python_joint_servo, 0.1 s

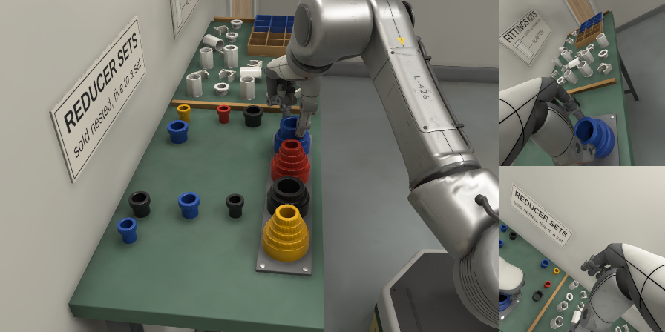R joints 106 51 -60 100 -99 97 -109, 558 -45 314, 0 0 -100, 100 0 0, 104, tips 9 -10 133, 25 112 135, 7 113 135, -11 113 131. L joints 50 44 -35 123 73 -81 7, 571 85 63, 0 0 -100, -39 92 0, 25, tips 14 -22 134, 17 -79 135, 7 -49 67, -11 -47 60. Torso joints 650. Camera 631 741 469, 2 -79 -61, -100 -2 0
right.servo_j([1.855, 0.895, -1.053, 1.746, -1.723, 1.698, -1.908])
right.gripper.move(0.104)
right.move_thumb(0.009, -0.010, 0.133)
right.move_index(0.025, 0.112, 0.135)
right.move_middle(0.007, 0.113, 0.135)
right.move_ring(-0.011, 0.113, 0.131)
left.servo_j([0.874, 0.773, -0.617, 2.155, 1.272, -1.413, 0.122])
left.gripper.move(0.025)
left.move_thumb(0.014, -0.022, 0.134)
left.move_index(0.017, -0.079, 0.135)
left.move_middle(0.007, -0.049, 0.067)
left.move_ring(-0.011, -0.047, 0.060)
torso.move(0.650)

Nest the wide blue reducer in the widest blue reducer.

left.servo_j([0.866, 0.772, -0.621, 2.130, 1.312, -1.397, 0.032])
left.gripper.move(0.011)
left.move_thumb(0.015, -0.031, 0.133)
left.move_index(0.018, -0.070, 0.134)
left.move_middle(0.007, -0.048, 0.068)
left.move_ring(-0.011, -0.046, 0.060)
